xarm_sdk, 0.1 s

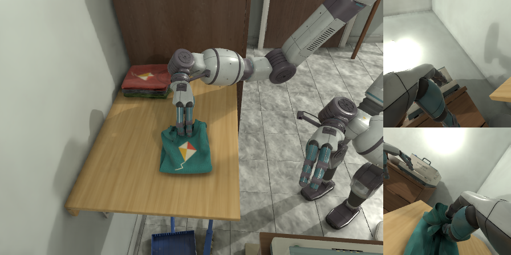R 775 -262 863, 28 46 -84, 43 72 54, 0, tips 22 50 151, 30 70 154, 6 68 153. L 596 89 881, 68 40 -61, -53 -31 -79, 114, tips 22 10 153, 30 -125 155, 6 -126 154. Base. Camera 1006 279 1491, -29 -63 -72, -87 49 -7
right.set_servo_cartesian([774.6, -262.2, 863.4, 147.3, 0.2, 149.0])
right.set_gripper_position(0)
right.move_thumb(22.5, 50.2, 151.3)
right.move_index(30.0, 69.9, 154.4)
right.move_middle(5.6, 67.5, 152.8)
left.set_servo_cartesian([595.7, 89.1, 881.0, -127.8, -0.3, -59.6])
left.set_gripper_position(818)
left.move_thumb(21.8, 9.7, 153.1)
left.move_index(30.3, -124.9, 154.9)
left.move_middle(5.7, -125.6, 154.4)
base.move(0.0, 0.0, 0.0)

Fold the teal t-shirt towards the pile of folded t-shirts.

right.set_servo_cartesian([774.0, -262.0, 861.9, 147.1, 0.2, 149.1])
right.move_thumb(24.7, 71.6, 142.4)
right.move_index(29.4, 53.4, 147.8)
right.move_middle(6.3, 63.0, 150.9)
left.set_servo_cartesian([595.7, 89.2, 881.1, -127.7, -0.3, -59.5])
left.set_gripper_position(819)
left.move_thumb(21.7, 9.8, 153.4)
left.move_middle(5.7, -125.7, 154.4)
